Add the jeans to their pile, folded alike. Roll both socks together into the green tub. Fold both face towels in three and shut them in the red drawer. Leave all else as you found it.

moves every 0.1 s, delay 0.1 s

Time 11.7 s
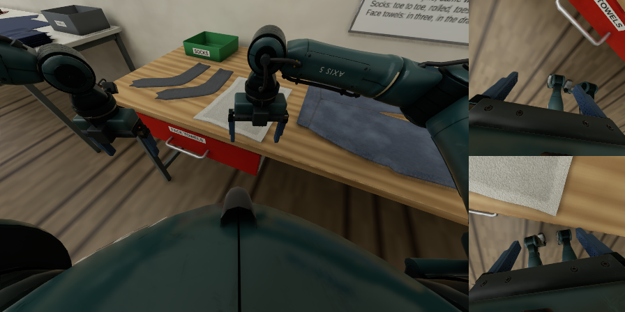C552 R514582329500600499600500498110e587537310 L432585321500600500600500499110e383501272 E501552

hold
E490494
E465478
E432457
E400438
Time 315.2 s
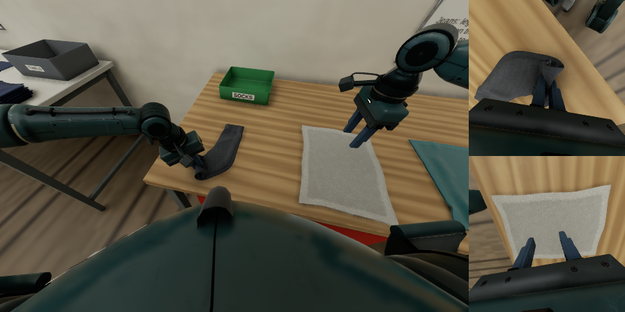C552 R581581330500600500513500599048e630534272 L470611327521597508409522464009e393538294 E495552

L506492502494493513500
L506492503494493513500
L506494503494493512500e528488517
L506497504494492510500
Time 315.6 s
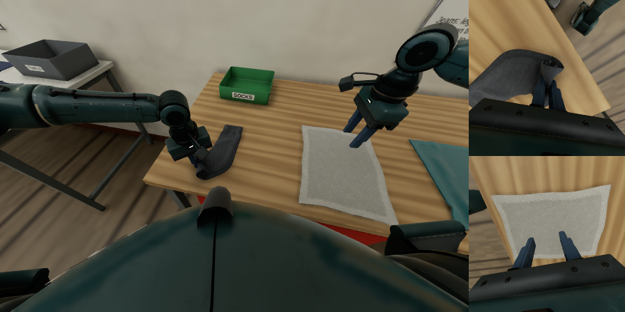C552 R581581330500600500513500599048e630534272 L472607328502600500411502454009e405534302 E495552

L506499504495492510500
L506499504494492509500
L507499504494492509500
L507499504494492509500
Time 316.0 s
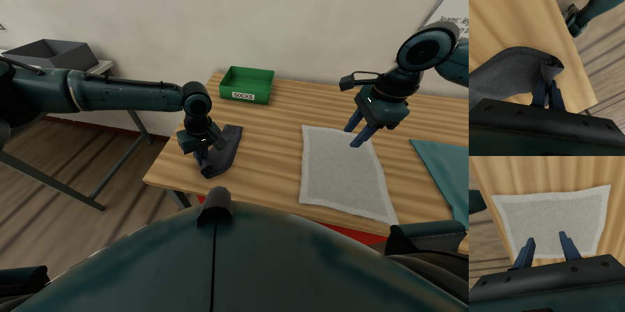C552 R581581330500600500513500599048e630534272 L474606329490599493417487446009e413532306 E495552

L506501504494493510500
L506503505493492509500
L506504506492492509500
L506504506492492509500
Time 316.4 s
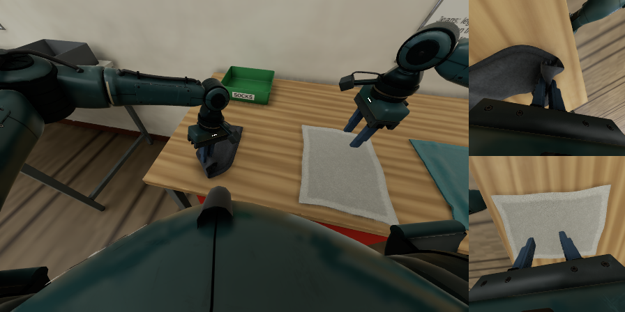C552 R581581330500600500513500599048e630534272 L477607331477595479428469438009e427534311 E495552

L506504505492492509500
L506503504493493508500
L504502503496496505500
hold
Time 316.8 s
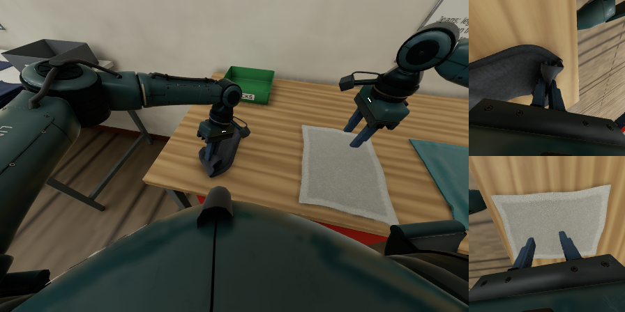C552 R581581330500600500513500599048e630534272 L480608333469589467439455435008e436537312 E495552

hold
hold
hold
hold
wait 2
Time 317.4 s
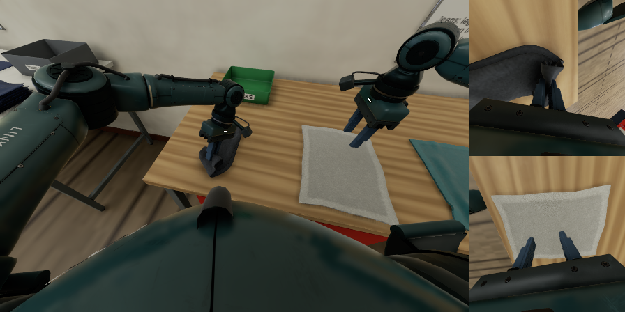C552 R581581330500600500513500599048e630534272 L480608334468589466440454435008e438538312 E495552

L502501502496497503500
L503503504493495505500
L504504504493494506500
L504504504495495505510
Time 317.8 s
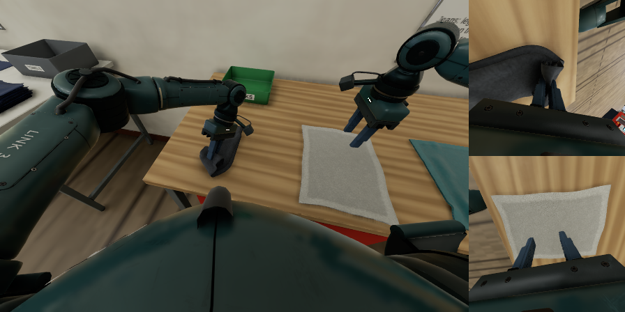C552 R581581330500600500513500599048e630534272 L481609335466585459445447435008e442540312 E495552

L504503504501496500503
L503502505508498494506
L502500506512499491500e474485500
L504499505513499490521
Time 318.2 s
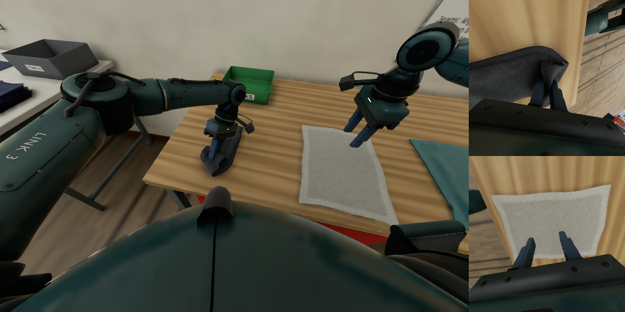C552 R581581330500600500513500599048e630534272 L482610337470587461447451431017e444542312 E495552

L504499505513499490500
L504500505512499491511
L505500506511499491500
L506500507510499492507
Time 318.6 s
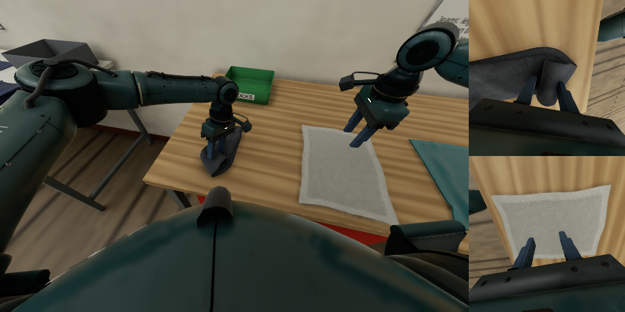C552 R581581330500600500513500599048e630534272 L484610339483596478443472423042e434537312 E495552

L506500508510499492500
L506500509510499493507
L506500509510500493500
L505500508510499493500
